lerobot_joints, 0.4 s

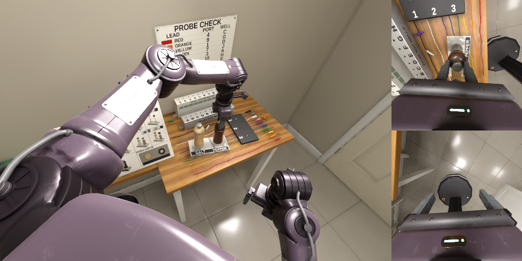R joints -2 2 -30 117 0 -114 29, 371 -56 166, 0 0 -100, 0 -100 0, 110. L joints 94 17 -127 46 -65 27 -108, 641 243 178, 0 -1 -100, -78 -62 0, 34. Torso joints 866. Base. Head 33 49. Camera 122 44 753, 54 36 -76, 55 -84 0
{"right_j1.pos": -2.4, "right_j2.pos": 1.6, "right_j3.pos": -29.6, "right_j4.pos": 117.2, "right_j5.pos": 0.3, "right_j6.pos": -114.3, "right_j7.pos": 29.4, "right_grip.pos": 100, "left_j1.pos": 94.0, "left_j2.pos": 17.1, "left_j3.pos": -127.2, "left_j4.pos": 45.8, "left_j5.pos": -64.6, "left_j6.pos": 27.4, "left_j7.pos": -107.6, "left_grip.pos": 31, "t1.pos": 866.0, "forward.pos": 0.0, "left.pos": 0.0, "turn_left.pos": 0.0, "pan.pos": 33.2, "tilt.pos": 49.2}

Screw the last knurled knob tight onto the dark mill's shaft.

{"right_j1.pos": -2.4, "right_j2.pos": 1.6, "right_j3.pos": -29.6, "right_j4.pos": 117.3, "right_j5.pos": 0.3, "right_j6.pos": -114.3, "right_j7.pos": 29.4, "right_grip.pos": 100, "left_j1.pos": 99.5, "left_j2.pos": 19.3, "left_j3.pos": -125.9, "left_j4.pos": 51.1, "left_j5.pos": -68.7, "left_j6.pos": 27.3, "left_j7.pos": -107.2, "left_grip.pos": 67, "t1.pos": 866.0, "forward.pos": 0.0, "left.pos": 0.1, "turn_left.pos": 0.0, "pan.pos": 33.1, "tilt.pos": 49.2}
